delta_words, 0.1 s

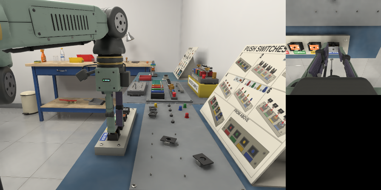R -79 191 449, 0 100 0, -8 0 -100, 29. Base. Camera 246, 0 25 97, 100 0 0

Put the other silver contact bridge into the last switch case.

R down 2 ccw 1 close 12 B500500500
